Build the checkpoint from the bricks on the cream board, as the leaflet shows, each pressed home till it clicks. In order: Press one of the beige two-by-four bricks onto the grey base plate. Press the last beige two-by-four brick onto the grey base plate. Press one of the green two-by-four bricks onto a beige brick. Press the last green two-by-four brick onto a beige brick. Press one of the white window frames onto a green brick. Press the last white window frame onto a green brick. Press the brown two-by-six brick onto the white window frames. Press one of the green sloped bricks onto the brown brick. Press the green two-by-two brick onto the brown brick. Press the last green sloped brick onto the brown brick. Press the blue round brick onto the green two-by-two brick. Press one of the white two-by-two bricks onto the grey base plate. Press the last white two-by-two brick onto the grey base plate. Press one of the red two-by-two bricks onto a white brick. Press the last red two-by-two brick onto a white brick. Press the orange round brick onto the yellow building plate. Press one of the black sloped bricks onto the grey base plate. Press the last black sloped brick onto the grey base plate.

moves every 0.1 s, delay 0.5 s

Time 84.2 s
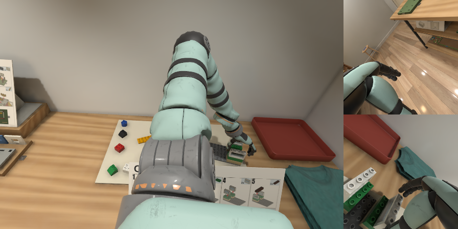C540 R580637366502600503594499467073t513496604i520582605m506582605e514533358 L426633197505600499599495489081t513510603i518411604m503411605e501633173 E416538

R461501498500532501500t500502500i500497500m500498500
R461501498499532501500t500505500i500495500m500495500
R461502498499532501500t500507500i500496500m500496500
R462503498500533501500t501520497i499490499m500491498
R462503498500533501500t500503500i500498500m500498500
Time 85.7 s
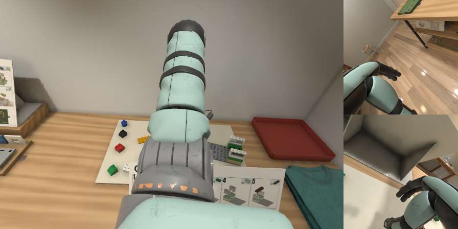C540 R518638365501600499447500415043t513512604i520567605m506568605e511530357 L427633197505600499599495489081t513510603i518411604m503411605e501633173 E416538

R463506498501532501500
R467506498501528501500
R472507498500524500500
R481510497500516500500
R490510497500509500500
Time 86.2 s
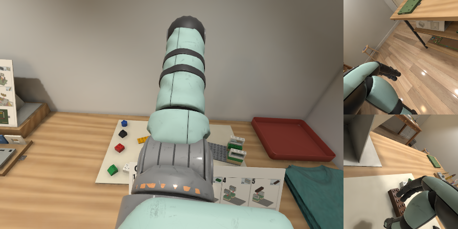C540 R497641365501600499408500462044t513512604i520567605m506568605e511528356 L427633197505600499599495489081t513510603i518411604m503411605e501633173 E416538

R496506499
hold
hold
hold
hold
